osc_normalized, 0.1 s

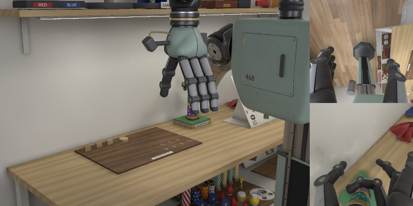R -321 -955 180, -39 -66 -65, -86 51 0, 73, tips 0 -47 145, 23 104 128, 0 44 147, -23 -22 98. L 476 100 448, 0 0 -100, 0 -100 0, 126, tips 0 76 145, 23 -74 147, 0 -74 147, -23 -74 147. Base. Camera 911 734 634, -49 -84 -25, -87 50 0

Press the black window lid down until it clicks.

[0.000, 0.002, -0.031, 0.000, 0.000, 0.000, -0.16, 0.000, 0.000, 0.000, 0.000, 0.000, 0.000, 0.000, 0.000, 0.000, 0.000, 0.000, 0.000, 0.001, 0.004, 0.000, 0.000, 0.000, 0.000, -1.00, 0.000, 0.000, 0.000, 0.000, 0.000, 0.000, 0.000, 0.000, 0.000, 0.000, 0.000, 0.000, 0.000, 0.000, 0.000]
